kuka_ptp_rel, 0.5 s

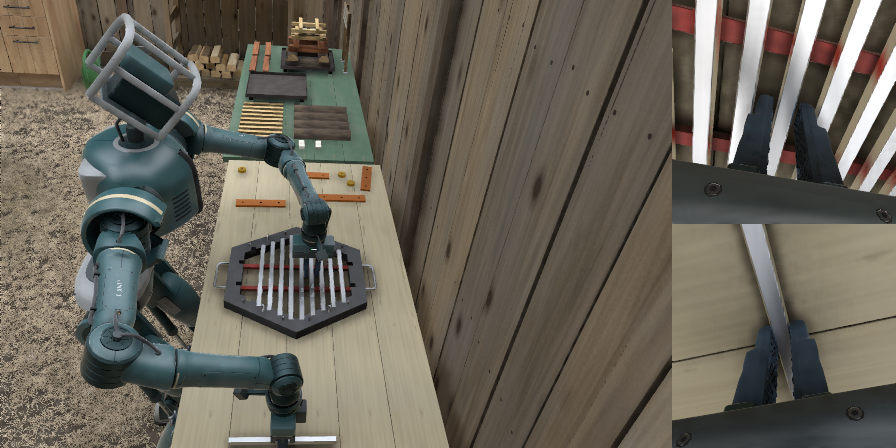R joints 87 83 -106 95 -92 71 12, 386 -493 13, 0 0 -100, -1 100 0, 12. L joints 77 15 -90 88 77 -87 -16, 450 9 27, 0 0 -100, -100 -1 0, 18. Torso joints 373. Base. Camera 391 -1133 1037, 8 80 -59, 100 -5 7

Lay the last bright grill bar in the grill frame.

R: PTP_REL {A1 7.94, A2 2.74, A3 6.10, A4 5.05, A5 1.63, A6 13.89, A7 0.66}
R: GRIP(0.0)
L: PTP_REL {A1 6.71, A2 6.21, A3 3.91, A4 8.84, A5 6.82, A6 -5.94, A7 3.63}
